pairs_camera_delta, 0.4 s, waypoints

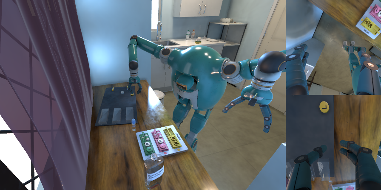R -65 -25 1159, 2 85 52, 99 -8 9, 32, tips 0 -25 145, 12 24 146, -12 24 146. L 418 95 565, 2 85 53, -68 -38 63, 126, tips 0 75 145, 12 -74 147, -12 -74 147. Base. Camera 689, -2 -85 -53

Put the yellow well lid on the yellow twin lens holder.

R: position x=-35 y=-29 z=+101 rotation rx=+0.2 ry=+1.4 rz=+1.2 grip=+1 thumb thumb_x=+0 thumb_y=+0 thumb_z=+0 index index_x=+0 index_y=-1 index_z=+0 middle middle_x=+0 middle_y=-1 middle_z=+0 | L: position x=+0 y=+0 z=+0 rotation rx=+0.0 ry=+0.0 rz=-0.1 | base forward=+0 left=+0 turn_left=+0.0
